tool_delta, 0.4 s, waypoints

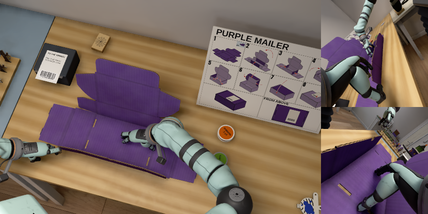R -87 1334 438, -3 100 2, -96 -3 29, 81, tips 12 -11 103, 18 89 104, 4 89 104. L -360 1265 377, 14 99 5, -95 15 -27, 30, tips 13 -10 91, 13 -69 92, 5 -36 62. Base. Camera 1346, -1 92 39, 100 1 0

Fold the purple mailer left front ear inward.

R500499509502501500500t500501500i500500500m499501501 L496510500498502506499i500500500m500500500 B500500500
